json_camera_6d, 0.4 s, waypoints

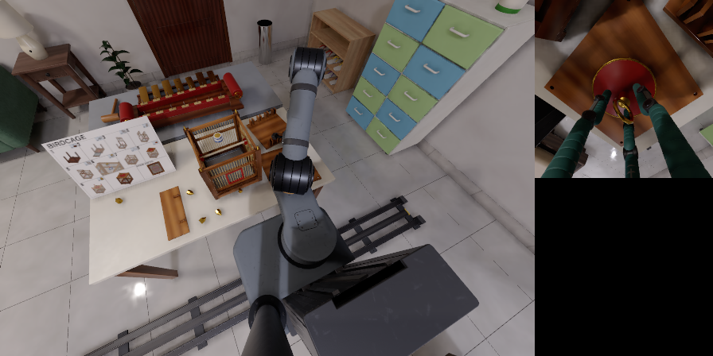R 116 -87 991, -1 50 86, -37 -81 47, 50. Base. Camera 874, 0 -49 -87
{"arm": {"position": [0.116, -0.087, 0.991], "rotation": [-0.930, 0.314, -0.188, -0.366, -0.805, 0.466], "gripper": 0.050}, "base": [0.000, 0.000, 0.000]}

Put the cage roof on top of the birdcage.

{"arm": {"position": [0.116, -0.087, 0.993], "rotation": [-0.932, 0.312, -0.183, -0.362, -0.809, 0.464], "gripper": 0.010}, "base": [0.000, 0.001, 0.000]}
